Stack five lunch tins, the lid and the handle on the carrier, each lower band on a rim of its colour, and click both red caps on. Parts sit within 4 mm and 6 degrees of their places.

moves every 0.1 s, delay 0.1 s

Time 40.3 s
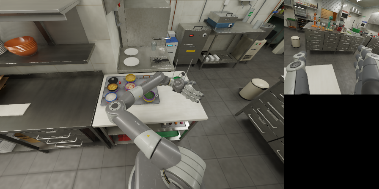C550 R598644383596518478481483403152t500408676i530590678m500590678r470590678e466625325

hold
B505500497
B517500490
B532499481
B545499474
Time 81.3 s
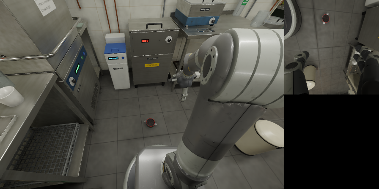C550 R568640383507596527489474596144t500415676i530583678m500583678r470624657e539523282

R500513500e501517497
R501510500e500512499
R500506500e500506500
R500503500e500503500
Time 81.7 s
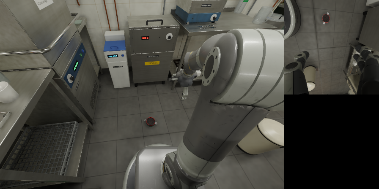C550 R568639383507596527489474596144t500415676i530583678m500583678r470624657e539523282

hold
hold
R498507501t500502500i500498500m500498500
R495515502t500503501i500497501m500497501
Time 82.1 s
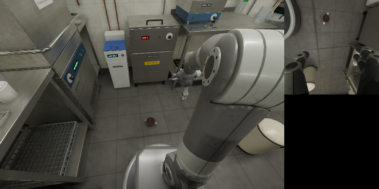C550 R568640383507596527489474596144t500415676i530583678m500582678r470624657e539523283

R490527504t500511502i500492502m500491502r500496503
R486537505499499500500t500502501i500498501m500498501r500500499
R484546506t500509502i500493502m500493502r500496503
R483549507500499500500t500499499i500501499m500501499r500502498
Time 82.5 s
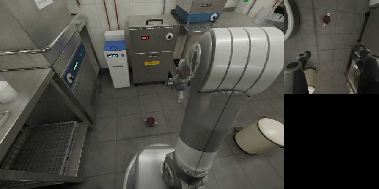C550 R562655385507596526488475596133t500421678i530578680m500577679r470622659e536527293

R482550507500499500500t500506501i500495501m500494501r500498502
R482550507500499501500t500495498i500504498m500504498r500503498
R482550507500499501500
R482550507500499500500
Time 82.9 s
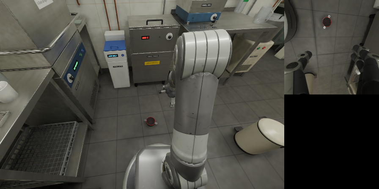C550 R554678388507597525487476596133t500421677i530578679m500577679r470624658e532535311

R482550507500498500500
R482550507
R482550508500499501500
R481550508
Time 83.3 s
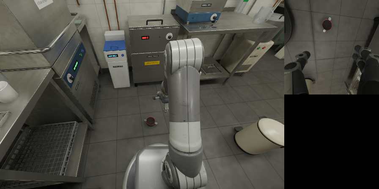C550 R546700391506597524485477596138t500419676i530580678m500579678r470625657e531547327

R482549508500499500500
R482550508500498500500
R481550508
R482550507500499501500
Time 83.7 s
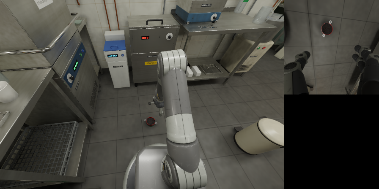C550 R538723395506597523484478596138t500418676i530580678m500579678r470625657e528565341

R483550507
R485551507500499500500
R486551506
R489552504
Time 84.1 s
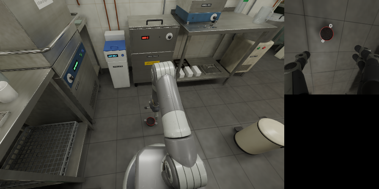C550 R531746398505597522482480596138t500418676i530580678m500579678r470625657e524585351

R492552503
R494553503500499501500
R496553502
R498552501
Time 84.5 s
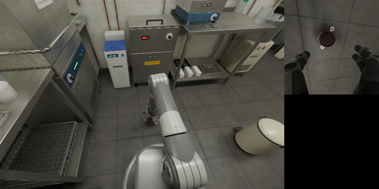C550 R528770399505598521482480596138t500418676i530580678m500579678r470625657e523608356

R499546501
R501538501
R501525500
R500515500
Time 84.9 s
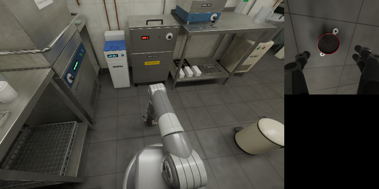C550 R528787399505598521482480596138t500418676i530580678m500579678r470625657e523624357

R500507501
R500503500
hold
R500500500
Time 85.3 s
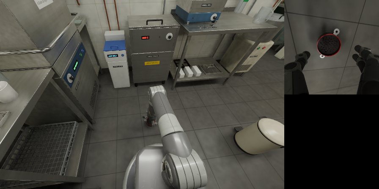C550 R528789399504598522482479596138t500418676i530580678m500579678r470625657e523627357

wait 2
R500505501t500505500i500496500m500495500
R501511501t500506500i500495500
R501521502500500499500i500495500m500495500
R500529503i500495500m500495500
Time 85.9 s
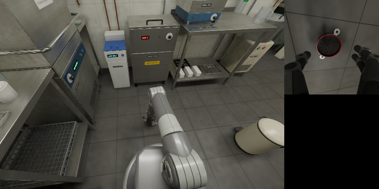C550 R528793399505598522482480596129t500423676i530576678m500575678r470625657e522632356

R499534501501499500500i500495500m500495500
R500532500t500501500i500495500m500494500
R500524500t500502499i500495500m500494500
R500514500t500503499i500495500m500494500
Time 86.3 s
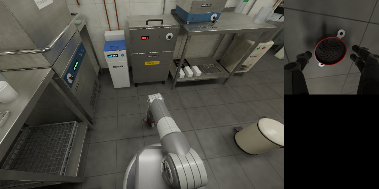C550 R528807400505597522481480596122t500425676i530570678m500569678r470625657e522647352

R500506500t500504500i500495500m500494500
Rt500504500i500494500m500494500
Rt500504500i500494500m500499500
Rt500505500i500494500
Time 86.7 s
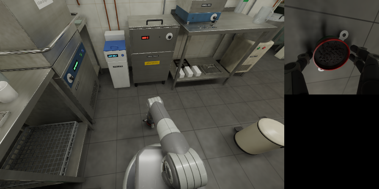C550 R528809400505597522481479596113t500428676i530564678m500565678r470625657e522649352

Rt500505500i500494500
Rt500505500i500494500
Rt500504500i500494500
Rt500499500i500499500
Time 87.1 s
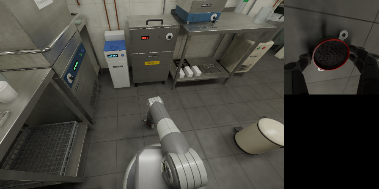C550 R528809400505597522481479596109t500433676i530558678m500565678r470625657e522649352

Rt500511501i500491500m500489501r500498501
Rt500525500i500481499m500479500r500495504
Rt500536498i500473498m500472499r500493506
Rr500492506
Rt500536496i500472497m500471498r500492506
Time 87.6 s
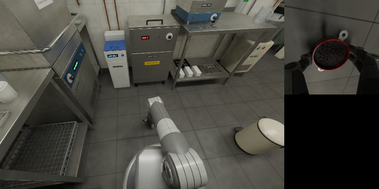C550 R528809400505597522481479596105t500435676i530556678m500563678r470618662e522649352

Rr500492506
Rr500492505
Rt500535497r500492505
Rr500492505
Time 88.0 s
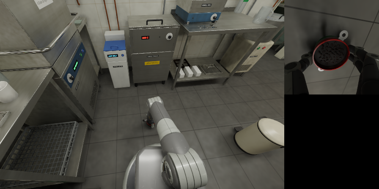C550 R528809400505597522481479596104t500435676i530556678m500563678r470608669e522649352

Rr500492505
Rr500492505
hold
hold
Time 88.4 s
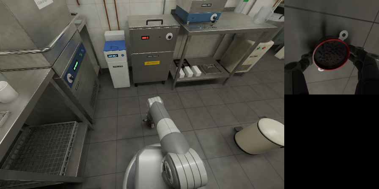C550 R528809400505597522481479596104t500435676i530556678m500563678r470600675e522649352

R500494500
R500486500
R500471502
R500458501
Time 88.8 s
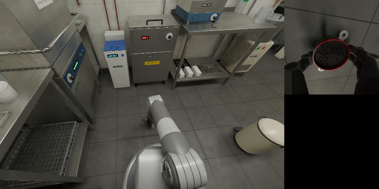C550 R528803399505597522481479596104t500435676i530556678m500563678r470598675e523642354

R500450501
R500447500
R502446500
R504446500499499500500
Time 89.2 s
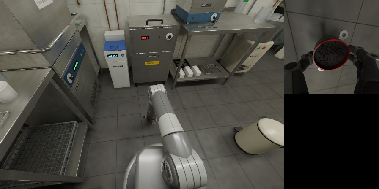C550 R529780400505597523481478596104t500435676i530556678m500563678r470598675e524618357

R506446499
R507446498499498500500
R509447497499497500500
R511448497500497500500
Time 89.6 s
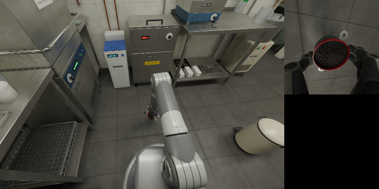C550 R532757399504597523477479595104t500435676i530556678m500563678r470598675e527595355

R513447497500497500500
R513447497499496500500
R513448497499496500500
R513448496499496500500
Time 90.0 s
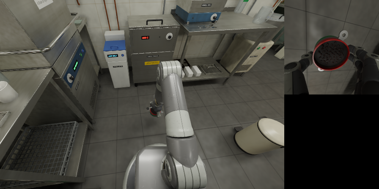C550 R537734397502597523472479594104t500435676i530556678m500563678r470598675e533574347

R514448496500496500500
R513448496500496500500e505460473
R513448496499496499500e502462471
R512447497499496500500e504464469
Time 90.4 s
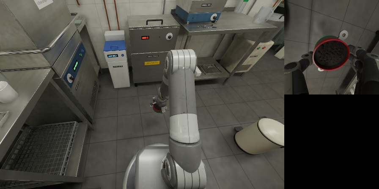C550 R543711395501597523466479591104t500435676i530556678m500563678r470598675e537555335

R515448497499497500500e505467468
R513448497500496500500e505469467
R513448497500496500500e505471466
R514447497500497500500
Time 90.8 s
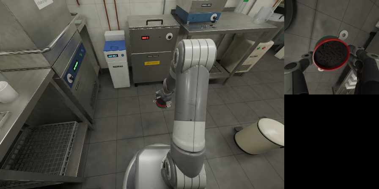C550 R549688393500597523460478589104t500435676i530556678m500562678r470598675e540541320

R514448497499496500500
R513448497499496500500
R514447497500496500500
R514447497500496500500
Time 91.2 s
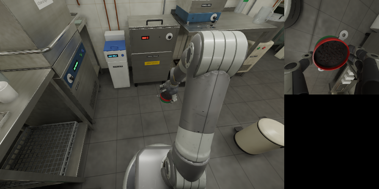C550 R555665391498597523455479586104t500435676i530556678m500562678r470598675e542531304

R514447497499496500500
R514447497499497500500
R513447497500497500500
R513448498500496500500
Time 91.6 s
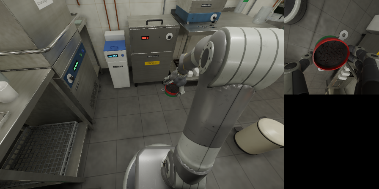C550 R560642389497597523450479584104t500435676i530556678m500562678r470598675e543525290

R512454498500496500500
R510462498500497500500
R506474499
R504485500499499500500
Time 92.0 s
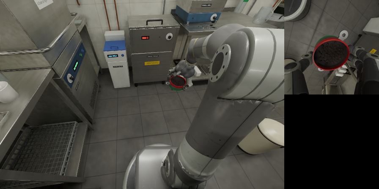C550 R564626388496597523446479581104t500435676i530556678m500562678r470598675e543524283

R502493501
R501496501
hold
hold
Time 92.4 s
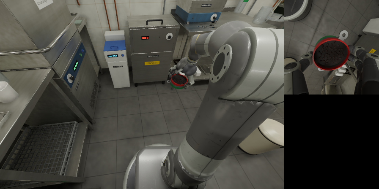C550 R565624389496597522445479581104t500435676i530556678m500562678r470598675e544524283

hold
R500498499
R500496499
R500492500e499494499
R500489500e499489500
R500486500e500486500
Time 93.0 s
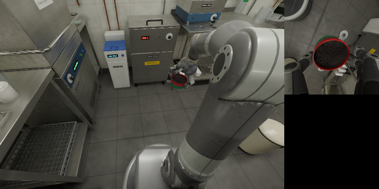C550 R565624389496597522445479581104t500435676i530556678m500562678r470598675e543523283

R500484500e500484500
R500481500e500481499
R500478500e500480499
R500475500e500480498
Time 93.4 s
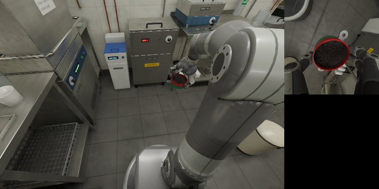C550 R565624389496597522445479581104t500435676i530556678m500562678r470598675e543522283

R500475499e500480498
R500477499e500480498
R500479500e500480499
R500480500e500480500
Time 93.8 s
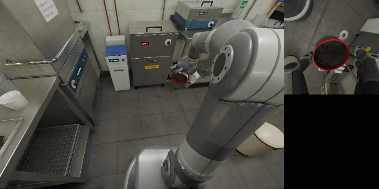C550 R565622388496597522445479581104t500435676i530556678m500562678r470598675e543522283

R500478500e499480500
R500479500e499480500
R500480500e500480500
R500479500e500480499
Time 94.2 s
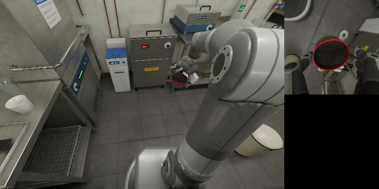C550 R565622389496597522445479581104t500435676i530556678m500562678r470598675e543522283

R500479500e500480499
R500480500e500480499
R500479500e500480499
R500479499e500480499
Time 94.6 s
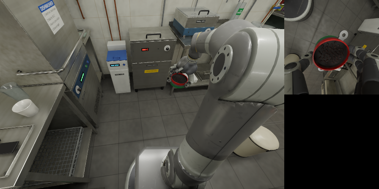C550 R565622389496597522445479581104t500435676i530556678m500562678r470598675e543522283

R500479499e500480499
R500480500e500480500
R500480500e500480500
R500478500e500480499
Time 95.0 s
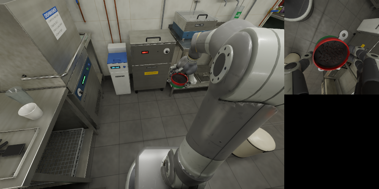C550 R565622389496597522445479581104t500435676i530556678m500562678r470598675e543522283

R500478500e500480499
R501479500e500480499
R501480499e500480499
R500480499e500480499
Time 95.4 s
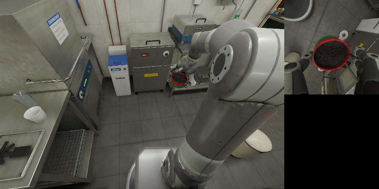C550 R565622389496597522445479581104t500435676i530556678m500562678r470598675e543522283

R500480500e500480500
R500479500e499480499
R500479500e499480499
R500478500e500480499
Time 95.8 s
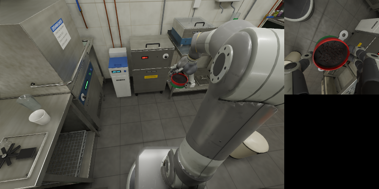C550 R565622389496597522445479581104t500435676i530556678m500562678r470598675e543522283

R499479500e500480499
R500479500e500480499
R500479499e500480499
R500479499e500480499
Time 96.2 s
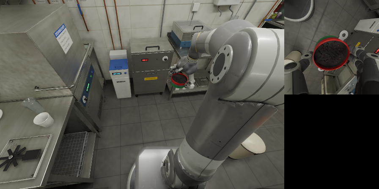C550 R565622389496597522445479581104t500435676i530556678m500562678r470598675e543522283

R500479500e500480499
R500480500e500480500
R500480500e500480500
R500479500e500480499
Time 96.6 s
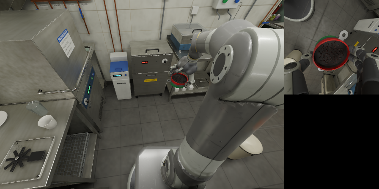C550 R565622389496597522445479581104t500435676i530556678m500562678r470598675e543522283

R500478499e500480499
R500479499e499480499
R500480500e500480500
R500480500e500480500
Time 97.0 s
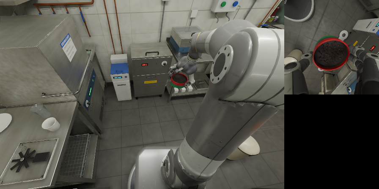C550 R565622389496597522445479581104t500435676i530556678m500562678r470598675e543522283

R501481500e500480500
R500484499e500480501
R500488499e500484501
R500491500e500490500
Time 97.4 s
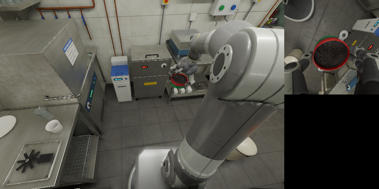C550 R565624389496597522445479581104t500435676i530556678m500562678r470598675e543523283

R500494500e500496499
hold
hold
B499500500
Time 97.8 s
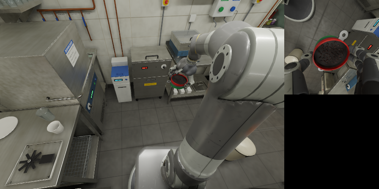C550 R565624389496597522445479581104t500435676i530556678m500562678r470598675e543524283

B494500501
B486500502
B476500503
B467500504
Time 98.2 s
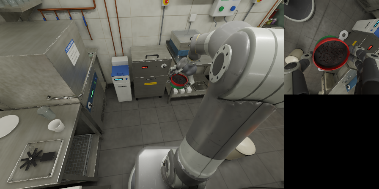C550 R565624388496597522445479581104t500435676i530556678m500562678r470598675e543524283

B459500505
B452500506
B445500507
B440499508
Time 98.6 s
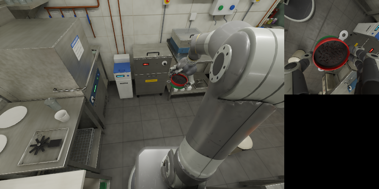C550 R565624388496597522445479581104t500435676i530556678m500562678r470598675e543524283

B436499508
B434500507
B433500507
B434499509
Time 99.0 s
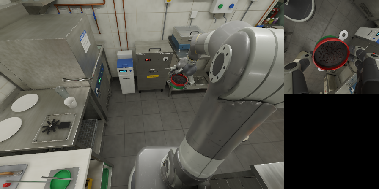C550 R565624389496597522445479581104t500435676i530556678m500562678r470598675e543524283

B435499509
B438500506
B443500505
B449500507
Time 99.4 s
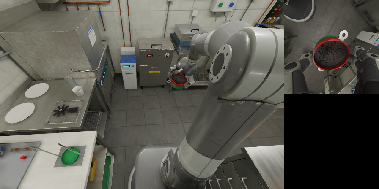C550 R565624389496597522445479581104t500435676i530556678m500562678r470598675e543524284

R499499501 B455500506
B462500505
B471500504
B480500503
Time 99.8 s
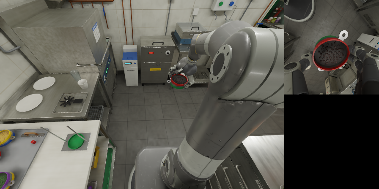C550 R565624389496597523445479581104t500435676i530556678m500562678r470598675e543524284

B490500501
B497500500
B498500497
B494500494
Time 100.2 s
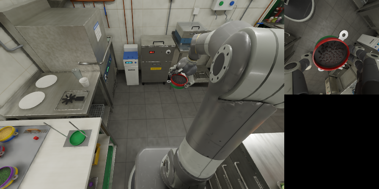C550 R565624388496597522445479581104t500435676i530556678m500562678r470598675e543524283

B490500491
B486500488
B483500485
B481500483
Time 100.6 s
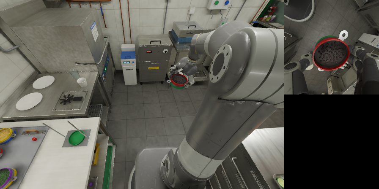C550 R565624389496597522445479581104t500435676i530556678m500562678r470598675e543524283

B478500481
B474500478
R501498499 B471501474
B468501471
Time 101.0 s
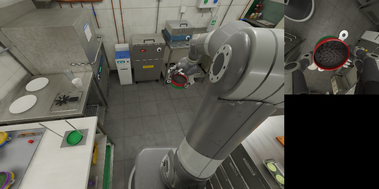C550 R565624389496597522445479581104t500435676i530556678m500562678r470598675e544524283

B465501471
B461501469
B459501466
B456501463
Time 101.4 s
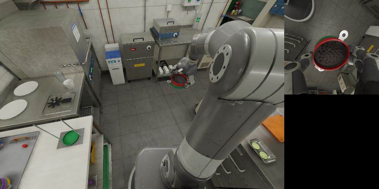C550 R565624389496597522445479581104t500435676i530556678m500562678r470598675e544524283

B454502460
R500499499 B451502458
B449502458
B447502456
